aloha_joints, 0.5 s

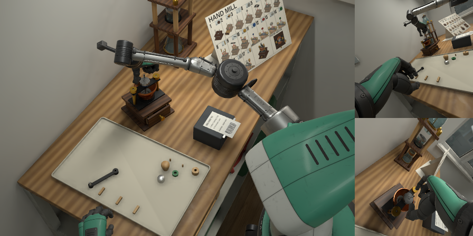R joints 123 34 -102 47 66 -116 105, 619 -428 1046, -1 0 -100, -26 -96 1, 27, tips 16 18 107, 16 76 107, 7 44 74, -9 40 66, -22 39 60. L joints 66 48 -43 94 115 -57 -35, 564 85 968, 1 -55 -83, -41 76 -51, 16, tips 15 -32 124, 21 -62 125, 4 -62 125, -13 -63 122, -28 -65 109. Torso joints 176. Base. Camera 256 473 2004, 16 -61 -78, -97 -25 -1
[1.160, 0.836, -0.758, 1.641, 2.003, -0.994, -0.615, 0.16, 0.015, -0.032, 0.124, 0.021, -0.062, 0.125, 0.004, -0.062, 0.125, -0.013, -0.063, 0.122, -0.028, -0.065, 0.109, 2.144, 0.601, -1.786, 0.825, 1.158, -2.018, 1.840, 0.28, 0.016, 0.018, 0.107, 0.016, 0.076, 0.107, 0.007, 0.044, 0.074, -0.009, 0.040, 0.066, -0.022, 0.039, 0.060, 0.176, 0.000, 0.000, 0.000]

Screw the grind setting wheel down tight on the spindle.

[1.160, 0.836, -0.758, 1.642, 2.003, -0.994, -0.615, 0.16, 0.015, -0.031, 0.124, 0.021, -0.062, 0.125, 0.004, -0.063, 0.125, -0.013, -0.063, 0.122, -0.028, -0.064, 0.109, 2.096, 0.640, -1.773, 0.891, 1.156, -1.995, 1.896, 0.28, 0.016, 0.018, 0.106, 0.016, 0.076, 0.108, 0.007, 0.044, 0.074, -0.009, 0.040, 0.066, -0.021, 0.039, 0.060, 0.176, 0.000, 0.000, 0.000]
